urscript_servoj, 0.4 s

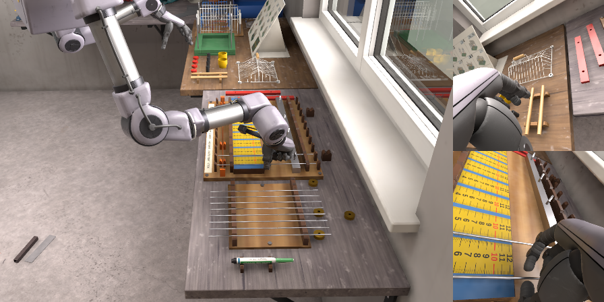R joints 3 17 87 42 -63 -36, 458 -315 17, -8 7 -99, 85 52 -4, 4, tips 16 32 108, 22 60 110, 5 44 71, -11 40 64, -27 38 58. L joints 1 27 112 23 -75 10, 487 386 190, 0 0 -100, -100 0 0, 96, tips 15 12 123, 26 -105 124, 5 -106 125, -16 -106 122, -40 -102 103. Torso joints 571. Base. Camera -185 -1173 743, 42 73 -53, 86 -50 -1
servoj([0.0469, 0.2977, 1.5120, 0.7300, -1.1069, -0.6367]) # right
rq_move(243) # right
set_thumb([0.016, 0.032, 0.108]) # right
set_index([0.022, 0.060, 0.110]) # right
set_middle([0.005, 0.044, 0.071]) # right
set_ring([-0.011, 0.040, 0.064]) # right
set_little([-0.027, 0.038, 0.058]) # right
servoj([0.0261, 0.4718, 1.9557, 0.3940, -1.3020, 0.1750]) # left
rq_move(0) # left
set_thumb([0.015, 0.012, 0.123]) # left
set_index([0.026, -0.105, 0.124]) # left
set_middle([0.005, -0.106, 0.125]) # left
set_ring([-0.016, -0.106, 0.122]) # left
set_little([-0.040, -0.102, 0.103]) # left
set_torso([0.571])
set_base([0.000, 0.000, 0.0000])

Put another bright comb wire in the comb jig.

servoj([0.0403, 0.3065, 1.5485, 0.7283, -1.1282, -0.6130]) # right
rq_move(245) # right
set_thumb([0.015, 0.033, 0.108]) # right
set_middle([0.005, 0.044, 0.074]) # right
set_ring([-0.011, 0.040, 0.065]) # right
set_little([-0.027, 0.037, 0.059]) # right
servoj([0.0263, 0.4709, 1.9557, 0.3934, -1.3022, 0.1747]) # left
